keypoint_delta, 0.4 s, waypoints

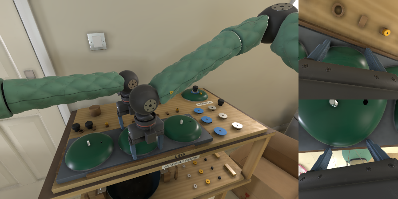R -23 395 349, 0 100 -1, 91 1 42, 90. L -95 396 511, 0 100 1, 91 0 42, 90. Base. Camera 455, -2 47 88, 100 4 0

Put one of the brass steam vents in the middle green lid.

R532451530538501513460500490 L497469526458500492543500504 B500500500
